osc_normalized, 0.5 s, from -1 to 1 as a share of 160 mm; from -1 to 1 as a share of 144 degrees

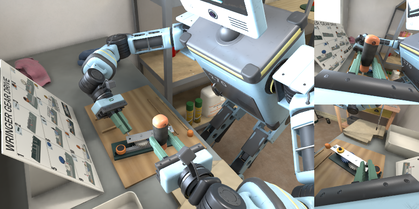R 552 -32 893, -12 86 -50, 88 32 34, 10. L 553 184 1035, -10 -99 -6, -100 10 -1, 31. Base. Camera 766 516 1466, -41 -66 -64, -83 56 -4

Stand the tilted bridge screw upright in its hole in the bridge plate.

[-0.024, 0.020, 0.078, -0.096, -0.295, 0.255, 0.87, 0.000, 0.000, 0.000, 0.000, 0.000, 0.000, 0.61, 0.000, 0.000, 0.000]
